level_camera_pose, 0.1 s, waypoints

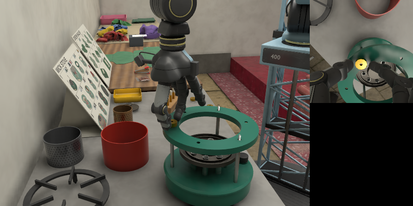R 35 333 690, -1 100 0, 53 0 85, 33, tips 0 -29 175, 30 115 165, 0 27 178, -30 116 165. Base. Camera 540, -1 39 92, 100 3 0
R509583423499600500553500585033t500500500i500500500m500500500r500500500 B500500500

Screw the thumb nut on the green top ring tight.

R509583422499600500534500594034t500499501i500508493m500499500r500507494
